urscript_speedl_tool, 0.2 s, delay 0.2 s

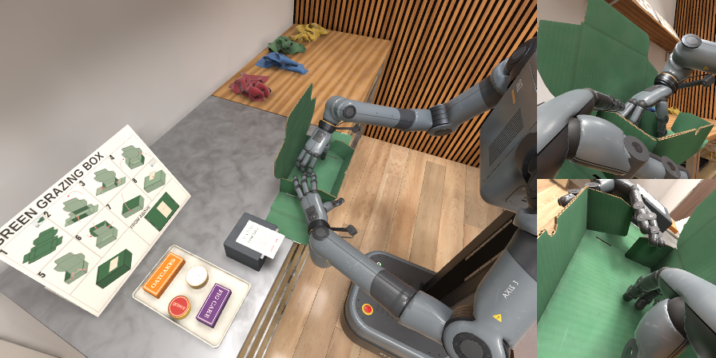R 169 739 729, -4 100 1, -67 -2 -74, 90, tips 16 -9 123, 28 98 125, 6 98 124, -17 99 121. L 173 715 571, 40 46 79, 57 55 -61, 96, tips 57 3 119, 30 -117 118, 6 -130 118, -21 -141 100. Base. Camera 1555, 0 75 67, 100 1 0

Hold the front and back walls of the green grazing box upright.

speedl(in_tool([0.000, 0.000, 0.000, 0.00, 0.00, 0.00]), a=5) # right
rq_move(24) # right
set_thumb([0.000, 0.000, 0.000]) # right
set_index([0.000, 0.000, 0.000]) # right
set_middle([0.000, 0.000, 0.000]) # right
set_ring([0.000, 0.000, 0.000]) # right
speedl(in_tool([0.000, 0.000, 0.000, 0.00, 0.00, 0.00]), a=5) # left
rq_move(13) # left
set_thumb([-0.005, -0.022, 0.002]) # left
set_index([0.000, 0.000, 0.000]) # left
set_middle([0.000, 0.000, 0.000]) # left
set_ring([0.000, 0.000, 0.000]) # left
set_base([0.000, 0.000, 0.00])
